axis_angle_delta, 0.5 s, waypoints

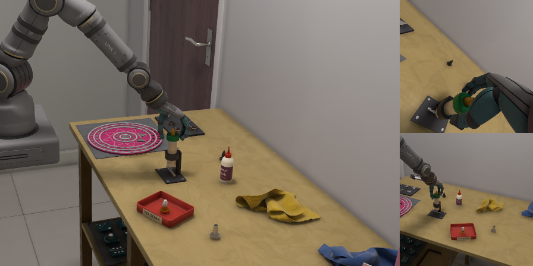R 493 -145 932, -1 -1 -100, 98 -21 -1, 46, tips 13 10 104, 20 69 106, 5 69 105. Base. Camera -100 -1589 1618, 39 83 -39, 91 -40 7

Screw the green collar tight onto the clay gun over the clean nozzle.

position: 0.2 -0.1 0.4; rotation: 0.01 0.00 1.00 47.4; gripper: 4.7; thumb: 0.0 0.0 0.0; index: 0.0 0.0 0.0; middle: 0.0 0.1 0.0
base: 0.0 0.0 0.0
